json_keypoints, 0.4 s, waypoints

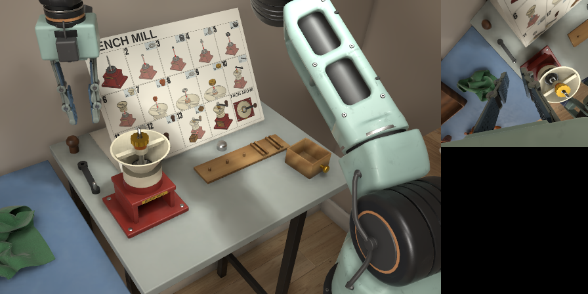R 626 -93 200, -2 1 -100, -78 -62 1, 29. Base. Camera 82 413 679, 34 -71 -62, -88 -47 5
{"arm": {"points": [628.9, -94.6, 319.7, 645.4, -77.9, 199.4, 606.9, -108.5, 200.0]}, "base": [0.0, 0.0, 0.000]}

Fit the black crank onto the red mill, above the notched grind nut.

{"arm": {"points": [671.4, -101.8, 214.6, 683.8, -81.0, 94.6, 657.3, -122.4, 94.7]}}
